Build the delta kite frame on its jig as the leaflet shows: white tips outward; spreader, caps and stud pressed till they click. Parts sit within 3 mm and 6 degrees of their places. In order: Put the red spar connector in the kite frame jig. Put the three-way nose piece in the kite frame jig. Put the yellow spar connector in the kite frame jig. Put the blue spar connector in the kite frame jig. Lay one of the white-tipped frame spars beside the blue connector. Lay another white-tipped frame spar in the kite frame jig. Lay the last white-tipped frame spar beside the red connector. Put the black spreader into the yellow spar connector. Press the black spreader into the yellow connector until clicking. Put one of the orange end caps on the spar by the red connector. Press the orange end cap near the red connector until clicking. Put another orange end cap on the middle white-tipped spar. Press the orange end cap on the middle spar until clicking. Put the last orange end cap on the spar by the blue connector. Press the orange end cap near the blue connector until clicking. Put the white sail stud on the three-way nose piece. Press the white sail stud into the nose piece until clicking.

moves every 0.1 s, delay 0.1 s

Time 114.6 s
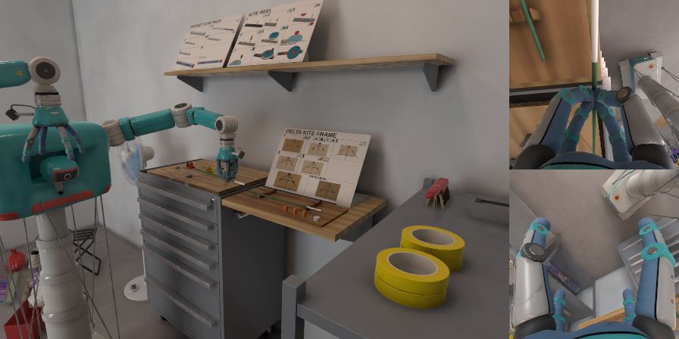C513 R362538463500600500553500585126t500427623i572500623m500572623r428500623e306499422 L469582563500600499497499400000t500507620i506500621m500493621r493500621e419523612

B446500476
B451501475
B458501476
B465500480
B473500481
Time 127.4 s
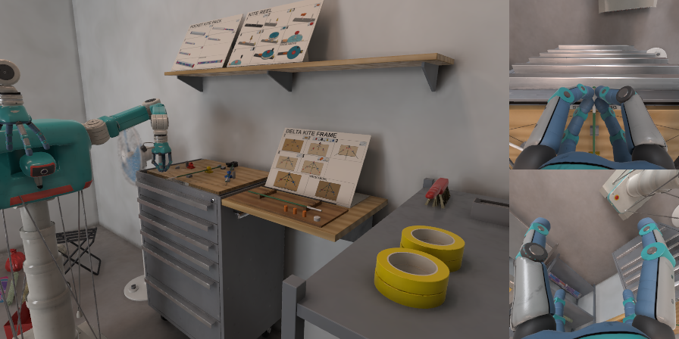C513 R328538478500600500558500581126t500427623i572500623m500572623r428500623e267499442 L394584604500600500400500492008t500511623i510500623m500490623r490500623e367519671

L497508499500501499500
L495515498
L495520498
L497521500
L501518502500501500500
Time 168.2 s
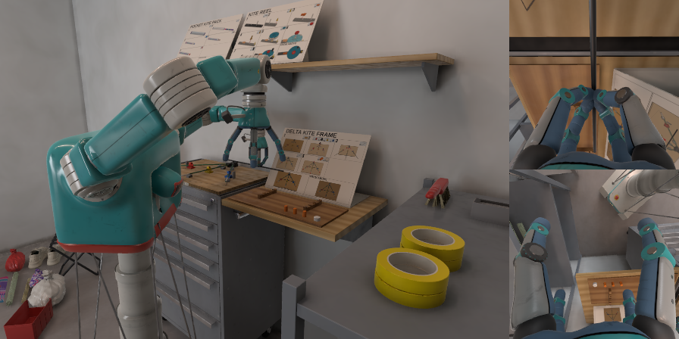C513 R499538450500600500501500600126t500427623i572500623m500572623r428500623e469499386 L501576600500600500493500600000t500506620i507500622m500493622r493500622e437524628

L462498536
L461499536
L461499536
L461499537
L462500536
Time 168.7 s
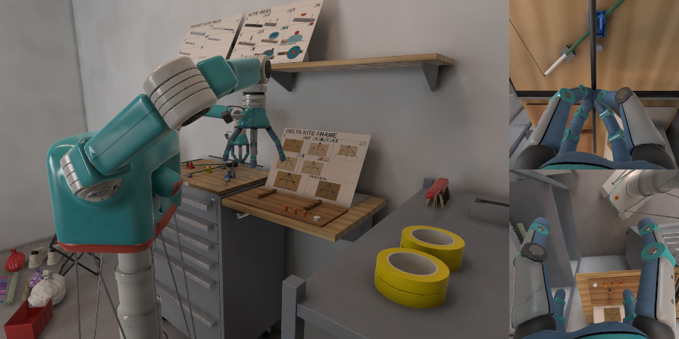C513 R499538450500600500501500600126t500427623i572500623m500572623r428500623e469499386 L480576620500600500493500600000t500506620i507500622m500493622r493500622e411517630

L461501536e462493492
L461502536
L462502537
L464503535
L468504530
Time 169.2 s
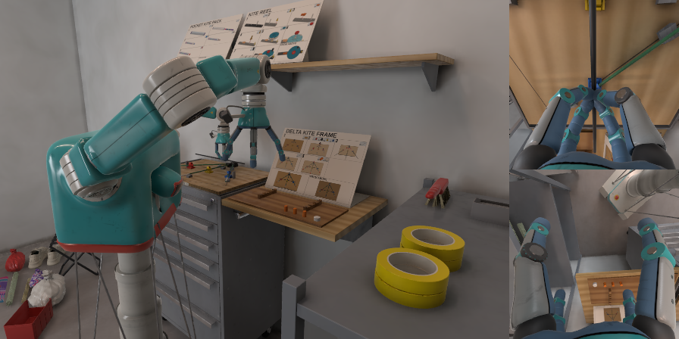C513 R499538450500600500501500600126t500427623i572500623m500572623r428500623e469499386 L459578639500600500493500600000t500506620i507500622m500493622r493500622e391512625

L473503525
L479502520501499500500
L485502514
L491501508
L496500504
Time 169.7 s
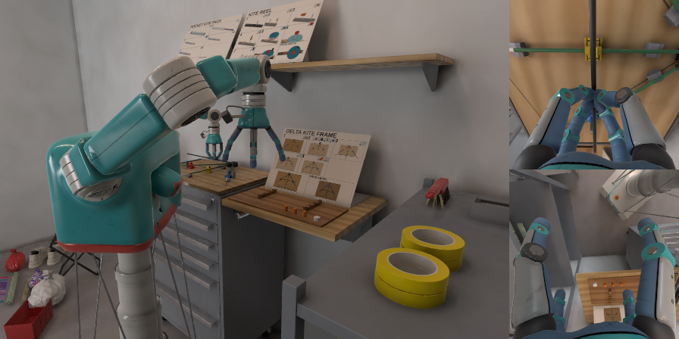C513 R499538450500600500501500600126t500427623i572500623m500572623r428500623e469499386 L447580650500600500492500600000t500506620i507500622m500493622r493500622e383510621

hold
L499498500
hold
L500499500
L500503499500501500500
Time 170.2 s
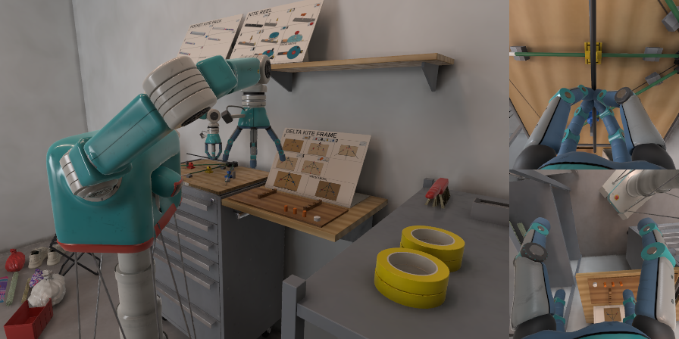C513 R499538450500600500501500600126t500427623i572500623m500572623r428500623e469499386 L447580651500600500492500600000t500506620i507500622m500493622r493500622e383510621

L500507499
L499513499500501500500e501504502
L499517498500501500500e501505503
L500515499500501499500
L500511500
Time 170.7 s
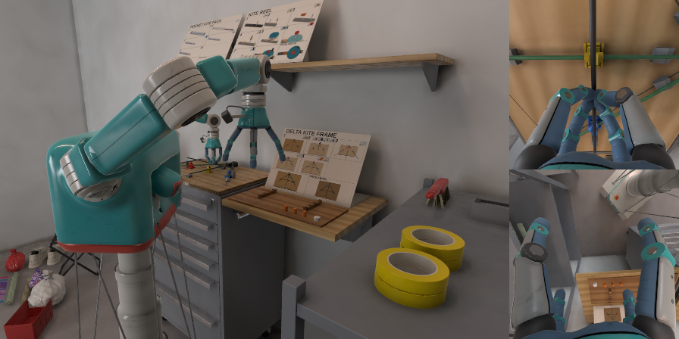C513 R499538450500600500501500600126t500427623i572500623m500572623r428500623e469499386 L447586650500600500494500600000t500506620i507500622m500493622r493500622e383511622

L499508500m500531472r529500475
L499505500
L499504500
L499503500
L499503500
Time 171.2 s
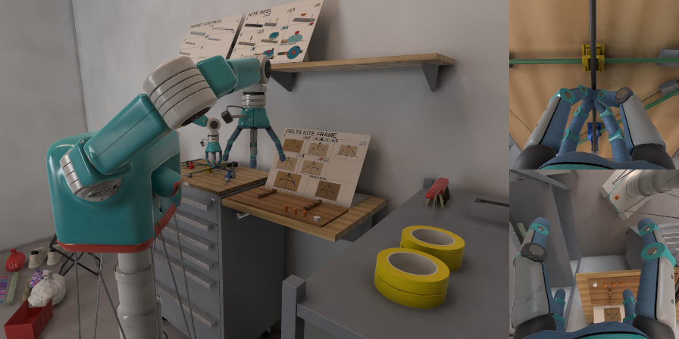C513 R499538450500600500501500600126t500427623i572500623m500572623r428500623e469499386 L447590650501600500494500600000t500506620i507500622m500493622r493500622e384511622

L500502499t500486490i476500482m500525480r523500482
Lt500495497i491500495m500509495r509500495
Lt500501500i501500500m500499500r499500500
L499499500t500502500i502500500m500498500r498500500
Lt500503500i503500500m500497500r497500500
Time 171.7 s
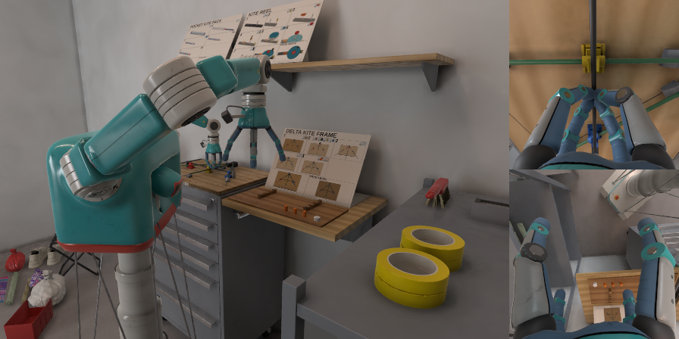C513 R499538450500600500501500600126t500427623i572500623m500572623r428500623e469499386 L447592650501600500494500600002t500507621i509500622m500492622r492500622e385512623

Lt500504500i504500500m500496500r496500500
Lt500506501i507500500m500493500r493500500
Lt500506502i506500501m500494501r493500501
Lt500505502m500495501r495500501
hold
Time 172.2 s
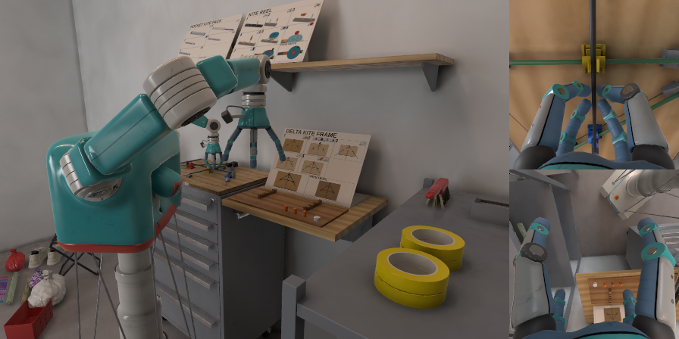C513 R499538450500600500501500600126t500427623i572500623m500572623r428500623e469499386 L447592650501600500494500600016t500515622i515500622m500485622r484500622e385512622

hold
L499494500
L499489501t500501500
L496483503
L494479505t500496500i497500500m500503500r503500500
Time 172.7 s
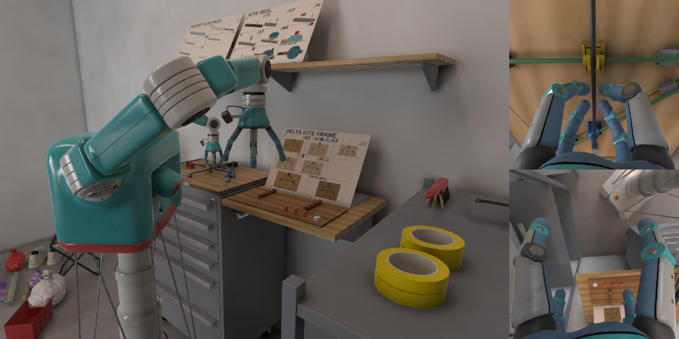C513 R499538450500600500501500600126t500427623i572500623m500572623r428500623e469499386 L447589650501600500494500600020t500517623i516500623m500483623r483500623e384511622

L495482504i496500500m500504500r504500500
L496487503499499500500t500495500r504500500
L497493502t500495500i496500500m500504500r505500500
Lt500495500i496500500m500504500r505500500
Lt500495500i496500500m500504500r505500500
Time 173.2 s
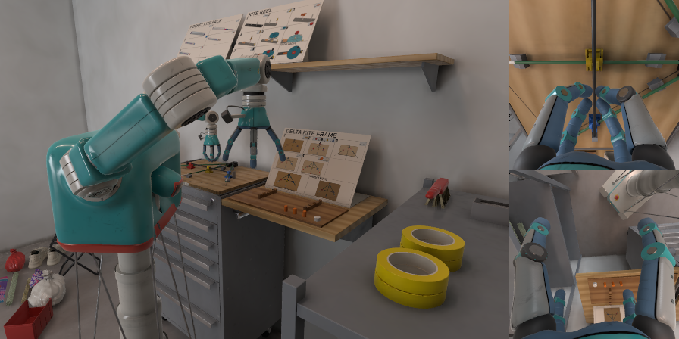C513 R499538450500600500501500600126t500427623i572500623m500572623r428500623e469499386 L444582652501600500493500600010t500511623i512500623m500488623r488500623e382510620

L500499500t500495500i496500500m500504500r505500500
Lt500495500i495500500m500505500r505500500
Lt500495500i495500500m500505500r506500500
L499501500i494500500m500505500r506500499
L499504500t500496498i495500498m500504498r506500497
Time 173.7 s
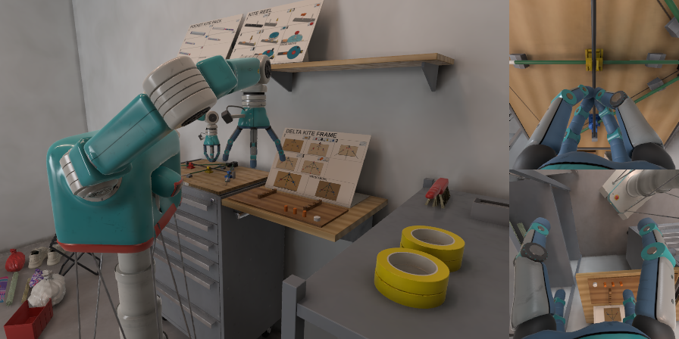C513 R499538450500600500501500600126t500427623i572500623m500572623r428500623e469499386 L444582652501600500493500600001t500506625i509500624m500492624r492500625e382510620

L499508501501500500500t500493496i491500495m500508496r509500495
L499511501i492500495m500507496
L499511501i491500496m500508497r510500496e502504503
L499509500
L500505500500500500500i492500496r509500496
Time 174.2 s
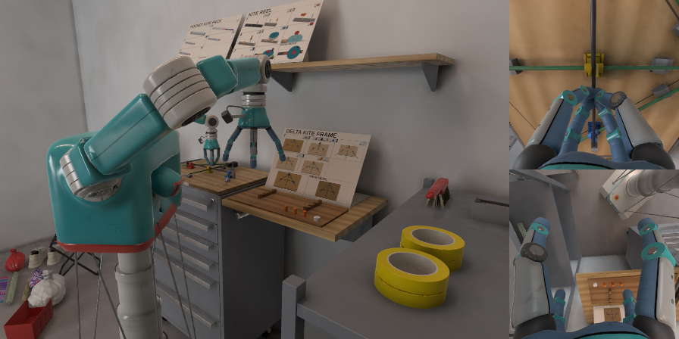C513 R499538450500600500501500600126t500427623i572500623m500572623r428500623e469498386 L444587653501600500493500600000t500506624i508500624m500493624r493500625e383511621

L499502500m500507496
Lt500494497i493500496r508500495
L500501500
L500502500
L499503500
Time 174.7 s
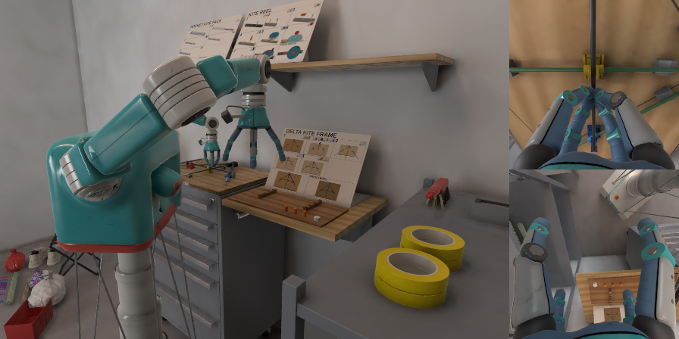C513 R499538450500600500501500600126t500427623i572500623m500572623r428500623e469498386 L444589653500600500493500600000t500506624i508500624m500493624r493500625e383511622

L499504500t500494496
L500504500i493500496r508500496
L500506500
L500508500t500495497m500506497
L499510501t500494497r507500496
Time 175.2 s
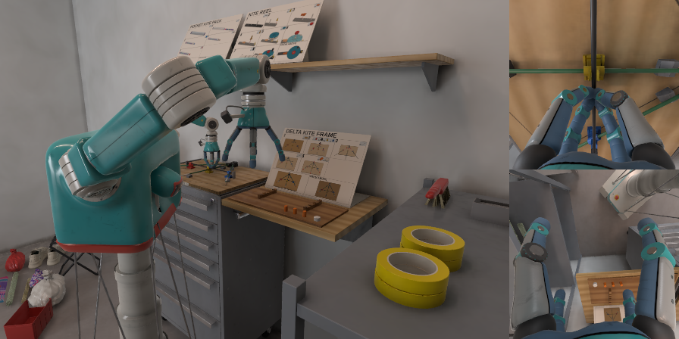C513 R499538450501600500502500600126t500427623i572500623m500572623r428500623e469498386 L444590652501600501493499600000t500506624i508500624m500494623r492500625e384511622

L499512501
L499514501
L500515501t500491495i489500494m500509495r511500494
Lr512500494
Lt500491496
L499514501m500509496
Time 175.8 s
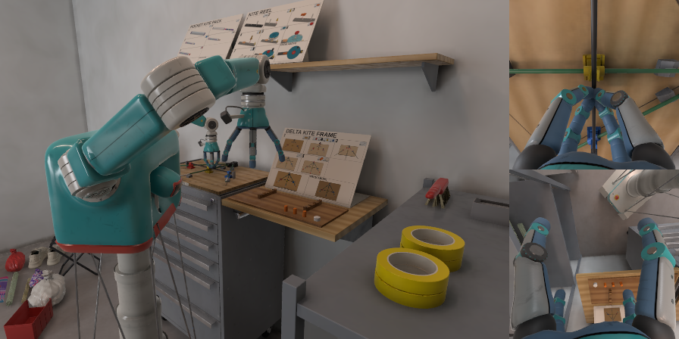C513 R499538449501600500501500600126t500427623i572500623m500572623r428500623e469498386 L444590652501600501493499600000t500506624i508500623m500494622r492500624e384511622

L499511501i488500495
L499507501
L499503501
L499499501
L500497500t500490495i488500494r513500494
L500496500
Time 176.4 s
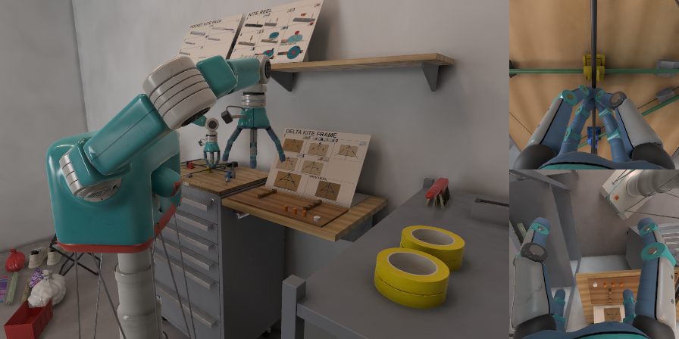C513 R499538450500600500502500600126t500427623i572500623m500572623r428500623e469499386 L444590653500600500493500600000t500506624i508500624m500494623r492500624e384511622

L500496500t500491495m500510495
Lt500490495i487500493m500511494r514500492
Lt500489494i485500492m500513493r516500491
Lt500488493i484500491m500514492r517500490
Lt500491494i486500492m500511493r515500491
Lt500499497i496500496m500502497r505500495
Lt500509498i506500498m500492499r494500498
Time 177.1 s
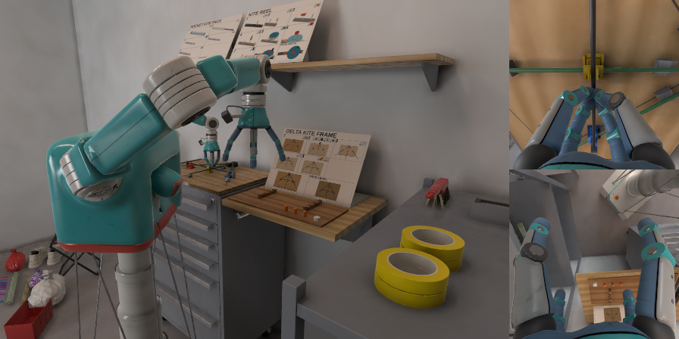C513 R499538450500600500501500600126t500427623i572500623m500572623r428500623e469498386 L444589653500600500493500600000t500505624i507500624m500494623r493500625e383511622

L499499500t500512499i510500499m500489500r490500499
Lt500510500r491500500
hold
hold
Lr499500500
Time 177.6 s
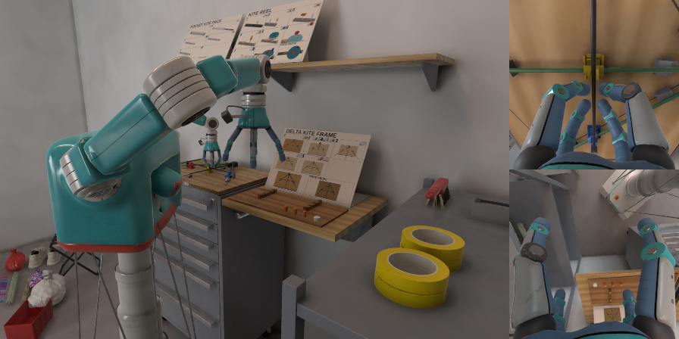C513 R499538450500600500501500600126t500427623i572500623m500572623r428500623e469498386 L444589653500600500493500600020t500517623i517500623m500484623r483500623e383511621

L501500499
L503502497
L503505497
L502506498
L500505499
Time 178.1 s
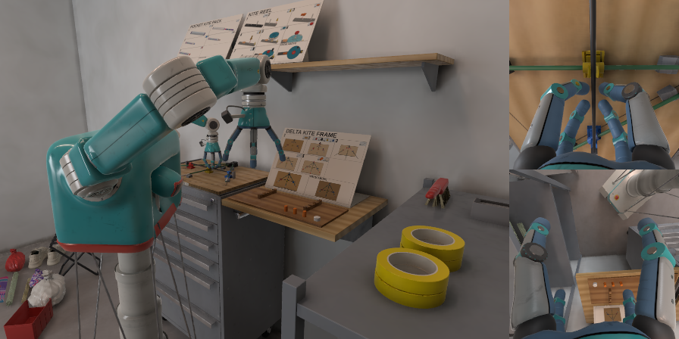C513 R499538450500600500501500600126t500427623i572500623m500572623r428500623e469498386 L445591652500600500493500600021t500517623i517500623m500483623r483500623e384511622

hold
hold
Lt500496500i496500500m500504500r504500500
Lt500495500i495500500m500505500r505500500
Lt500495500i495500500r505500500
Lt500495500i495500500m500505500r506500500
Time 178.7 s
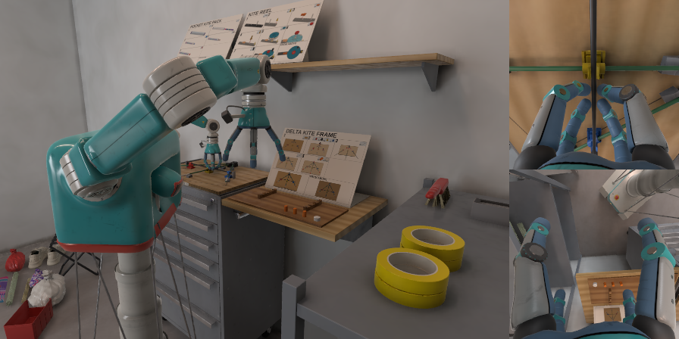C513 R499538450500600500502500600126t500427623i572500623m500572623r428500623e469498386 L446592651500600500493500600014t500514623i514500623m500486623r486500623e385511622

Lt500495500i495500500m500505500r506500500
Lt500498500i496500500m500503500r502500500
Lt500488492i481500488m500519488r519500487
Lt500476482i466500471m500534471r534500470
Lt500470472i460500455m500540456r540500455
L500499500t500477480i466500465m500534465r535500464
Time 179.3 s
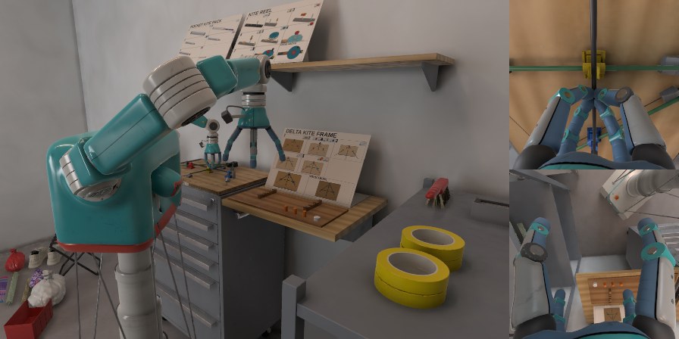C513 R499538450500600500501500600126t500427623i572500623m500572623r428500623e469498386 L445592651500600500493500600001t500507621i508500622m500492622r492500622e385511622

L500498500t500478482i468500469m500532469r533500468
L500497500
L500496500
L499496500e497503500
L499497500
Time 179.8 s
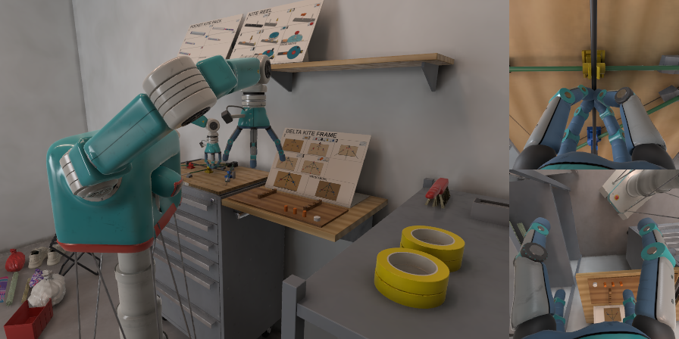C513 R499538450500600500501500600126t500427623i572500623m500572623r428500623e469498386 L446591651500600500493500600000t500506620i507500621m500493621r493500621e385511622

hold
L500498500
hold
hold
L499500500
L499502500
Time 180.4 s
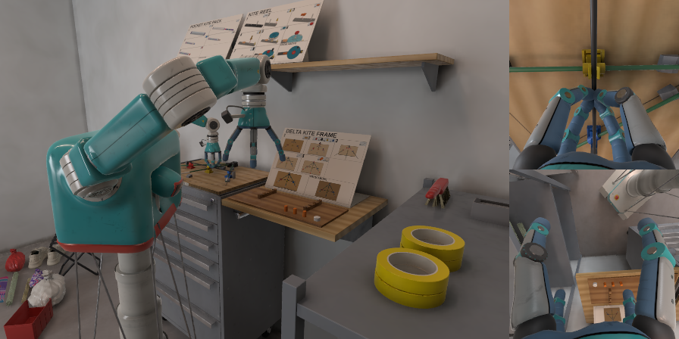C513 R499538450500600500501500600126t500427623i572500623m500572623r428500623e469499386 L446591652500600500493500600000t500506620i507500621m500493621r493500621e384512622

L499503500
L499502500t500483488i473500478m500527478r527500478
Lt500494496i490500494m500510494r511500494
Lt500501500i501500500m500499500r499500500
Lt500502500i502500500m500498500r498500500
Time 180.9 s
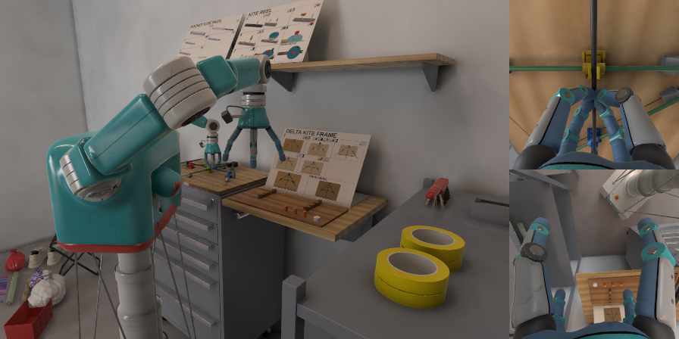C513 R499538450500600500501500600126t500427623i572500623m500572623r428500623e469499386 L445592651500600500493500600001t500507621i508500622m500492622r492500622e384512622

L500500500t500503500i503500500m500497500r497500500
Lt500504500i504500500m500496500r496500500
Lt500504500i504500500m500496500r496500500
Lt500504500r496500500
Lt500501500i502500500m500498500r498500500
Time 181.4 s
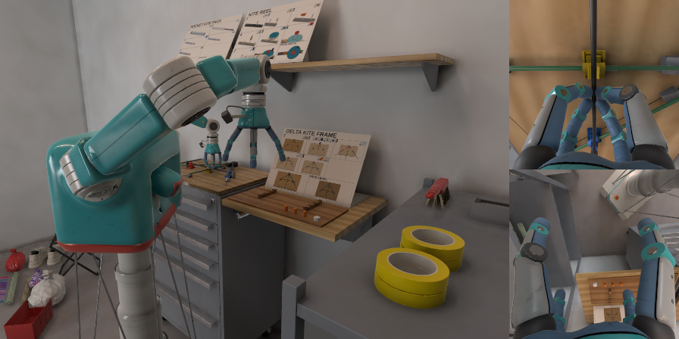C513 R499538450500600500501500600126t500427623i572500623m500572623r428500623e469499386 L446592651500600500493500600011t500512621i512500621m500488621r488500622e384512622

Li502500500m500498500
L500498500t500502502i502500501m500497501r498500501
L500494500t500503502i503500501r497500501
L499489500m500497501
L499482500t500502501i502500501m500498501r498500501
L499478500t500502501
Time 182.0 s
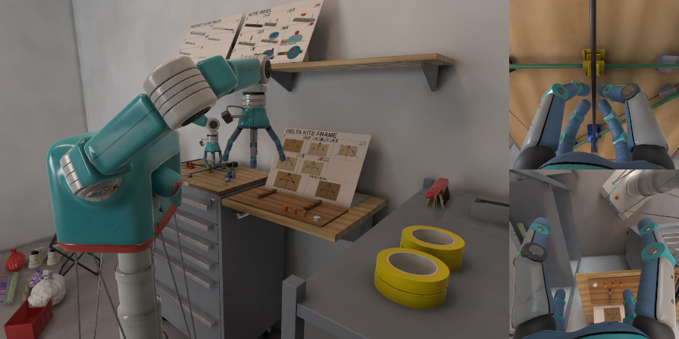C513 R499538450500600500502500600126t500427623i572500623m500572623r428500623e469499386 L445589651500600500493500600018t500515622i516500622m500484622r484500622e384511622

L499481500
L500486500
L500492500
hold
hold
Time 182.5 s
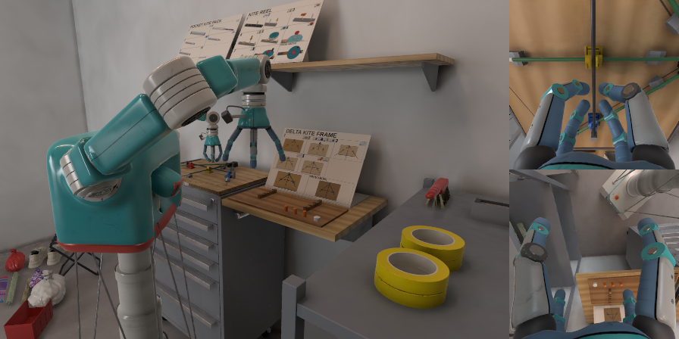C513 R499538450500600500501500600126t500427623i572500623m500572623r428500623e469499386 L446582651500600500493500600020t500517623i517500623m500483623r483500623e382510621

L502499497501502500500t500502500i502500500m500498500r498500500
L505498492501506500500
L509497485502510500500i502500500r498500500
L514497479502515499500e501503502
L519496472503520499500e504504504
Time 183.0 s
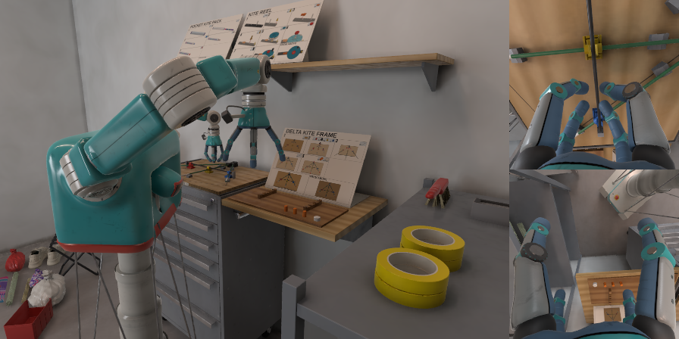C513 R499538450500600500501500600126t500427623i572500623m500572623r428500623e469499386 L449582647500600503504497600024t500519623i519500623m500481623r482500623e383510621

L523496466504524500500e508503505
L525496462505528500500e513502506
L526496459505530500500e517504508
L526496459505530500500
L527496460505530501500
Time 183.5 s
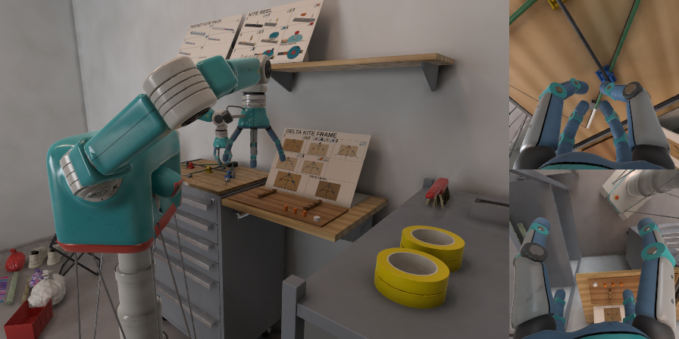C513 R499538450500600500502500600126t500427623i572500623m500572623r428500623e469499386 L462580627504599511552489585024t500519623i519500623m500481623r481500623e388512624

L526497461506530502500
L525498461506530502500
L524498462506530502500
L523498462507530503500
L523498463507530504500
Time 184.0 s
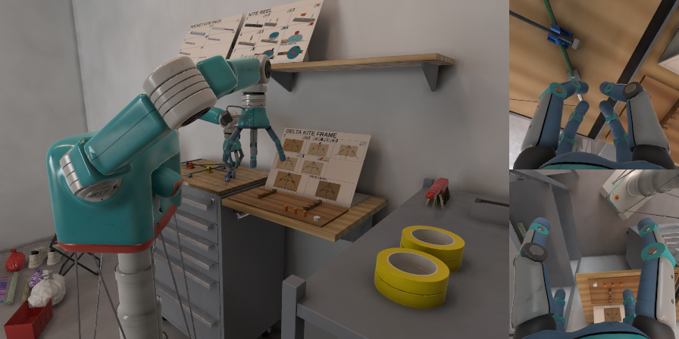C513 R499538450500600500501500600126t500427623i572500623m500572623r428500623e469499386 L477579606508598519590484541024t500519623i519500623m500481623r481500623e406515629

L523498463507530504500
L522499464507529504500
L520499465508528505500e551510491
L520499466508529506500e550508487
L520499466508529506500e548508483
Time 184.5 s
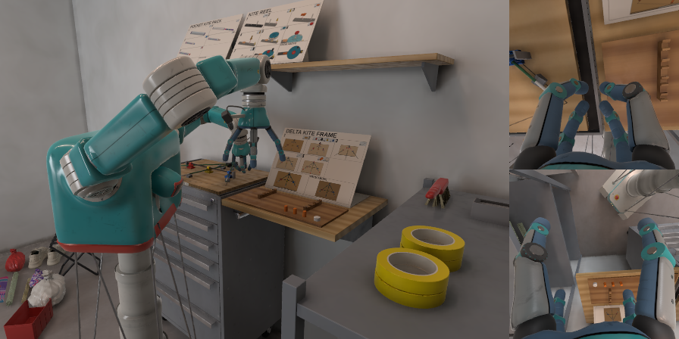C513 R499538450500600500502500600126t500427623i572500623m500572623r428500623e469499386 L489579587512595527599492485024t500519623i519500623m500481623r481500623e434522629

L519500467508528506500e545508480
L518500468509528507500
L518500468509529508500
L517500468509528508500
L516500469510528508500e533498471
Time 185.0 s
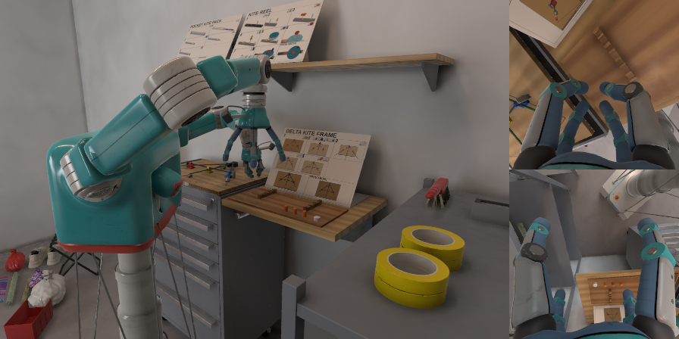C513 R499538450500600500502500600126t500427623i572500623m500572623r428500623e469499386 L500579569516592535576511436024t500519623i519500623m500481623r481500623e459526617

L516500471510528509500e529490467
L516500471510527509500e525485466
L515501471510527510500e523487465
L514501472510527511500e520486464
L513501473510527511500e518490464
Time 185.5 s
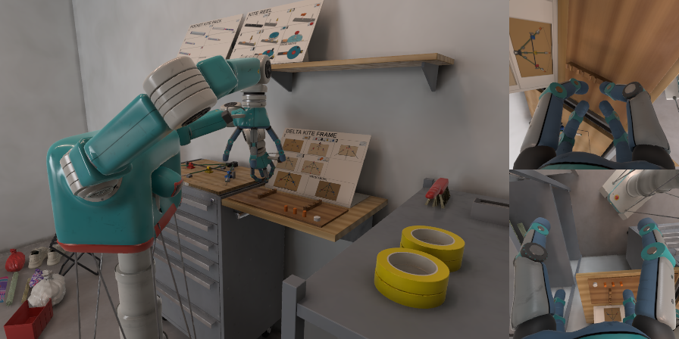C513 R499538450500600500501500600126t500427623i572500623m500572623r428500623e469499386 L510580553520588544531537412024t500519623i519500623m500481623r481500623e475521600

L512501473511526511500e516495466
L512501474511526512500e513491465
L512501475511526512500e511492465
L511501475512526512500
L510503476512525513500
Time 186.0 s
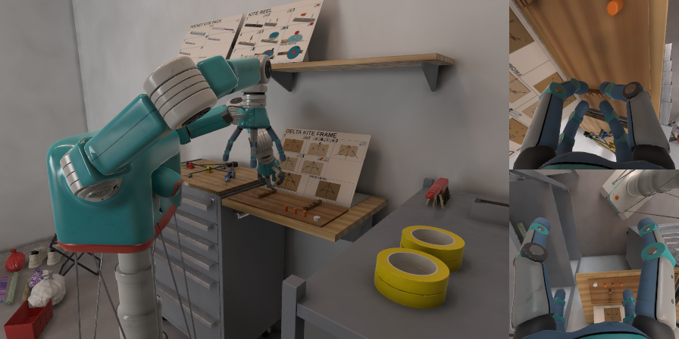C513 R499538450500600500502500600126t500427623i572500623m500572623r428500623e469499386 L517581539524583551477556420024t500519623i519500623m500481623r481500623e483516580

L510503476512525514500
L509503477512525514500e504494465
L508503478512524514500e502493466
L507503479512522514500
L506504482511520513500
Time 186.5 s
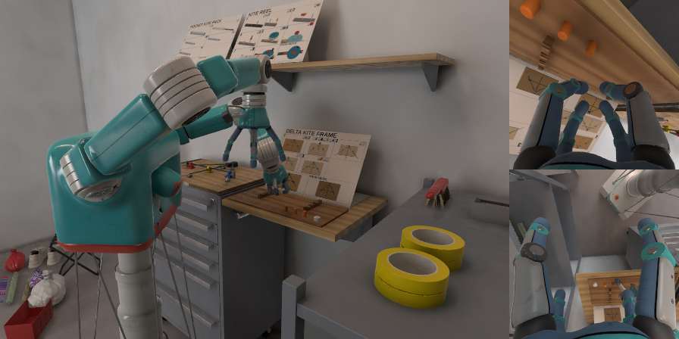C513 R499538450500600500501500600126t500427623i572500623m500572623r428500623e469498386 L523584527527577558432558455024t500519623i519500623m500481623r481500623e487516562

L506504485509517511500
L504503488507513509500
L502501492505509506500
L501500495503506503500
L500499498502503501500
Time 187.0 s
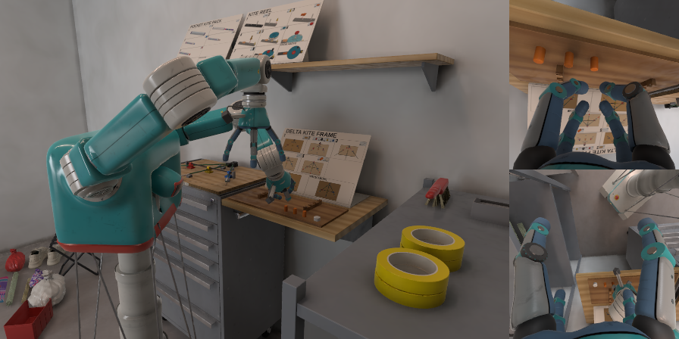C513 R499538450500600500501500600126t500427623i572500623m500572623r428500623e469499386 L526586520529574561414549482024t500519623i519500623m500481623r481500623e488519551

hold
hold
L499503501
L499508501
L499516502
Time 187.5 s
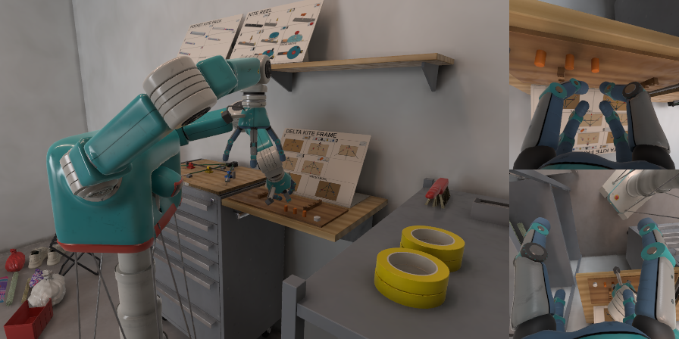C513 R499538450500600500501500600126t500427623i572500623m500572623r428500623e469499386 L526587520530573562414548484024t500519623i519500623m500481623r481500623e488520550

L500521504
L501520507
L503516508
L503511507
L502506506t500495500i496500500m500504500r504500500
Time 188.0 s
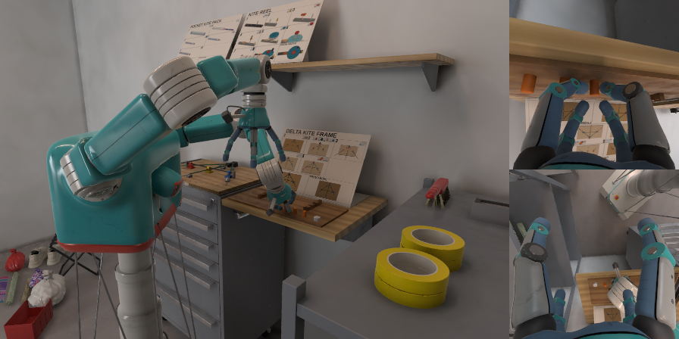C513 R499538450500600500501500600126t500427623i572500623m500572623r428500623e469499386 L527597523530573562414548484024t500519623i519500623m500481623r481500623e489525551

L500503504i495500500m500505500r505500500
Lt500494500i495500500r505500500
Lt500494500i495500500m500505500r505500500
Lt500495500i495500500m500505500r505500500
Lt500499500i495500500m500501500r505500500
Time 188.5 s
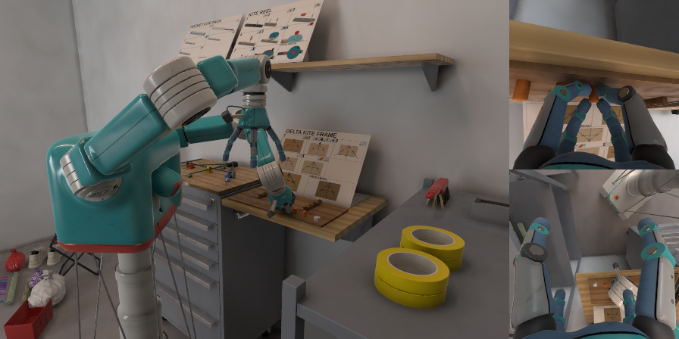C513 R499538450500600500502500600126t500427623i572500623m500572623r428500623e469499386 L528599524530573562414548484013t500512624i514500624m500486624r486500624e490527552

Lt500497497i495500497m500505497r505500497
Lt500494496i493500495m500509495r507500495
L499498500
L499494500t500496498i495500497m500508496r506500497
L500490500m500507497r505500498
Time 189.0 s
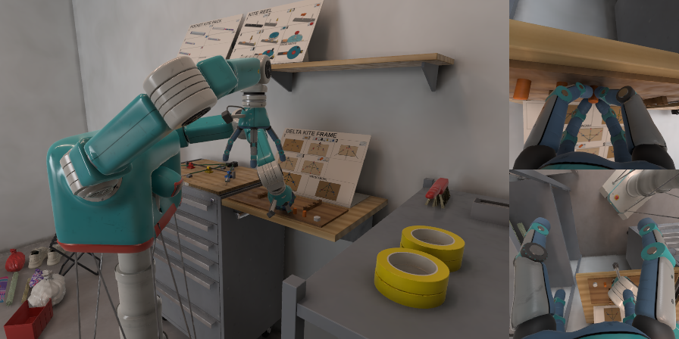C513 R499538450500600500501500600126t500427623i572500623m500572623r428500623e469499386 L528598524530573562414548484010t500510622i512500622m500487623r488500622e490527552

L500484500
L499479501
L498471503499499499500
L497467508497498498500
L494471522494496494500
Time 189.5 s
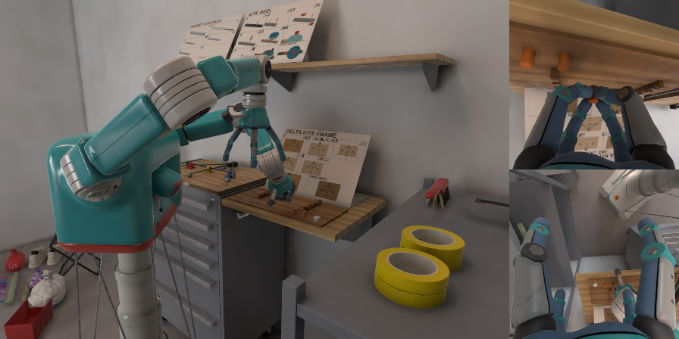C513 R500538450500600500501500600126t500427623i572500623m500572623r428500623e469499386 L528588525530574561415549483010t500510622i512500622m500487623r488500622e489521554

L490478537490493489500
L488485547487491487500
L486491551485490486500
L486494552484490486500
L486495552484489487500
